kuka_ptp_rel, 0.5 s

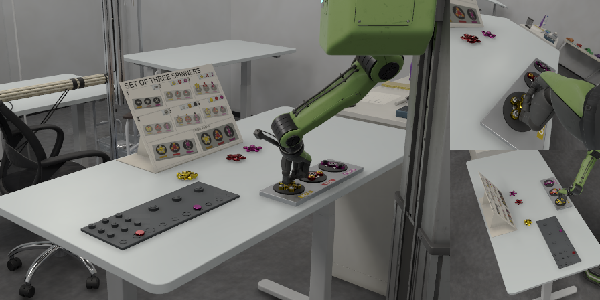R joints -34 36 87 -73 141, 134 -504 29, 12 -8 -99, -54 -84 0, 0, tips 18 39 106, 20 51 107, 7 44 74, -10 40 66. Torso joints 907. Camera 283 1114 668, 2 -95 -32, -100 -2 0

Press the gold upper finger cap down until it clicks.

PTP_REL {A1 1.58, A2 -0.58, A3 -3.60, A4 2.09, A5 -1.41}
GRIP(0.1)
SET_thumb({thumb_x 0.1, thumb_y 1.9, thumb_z -0.3})
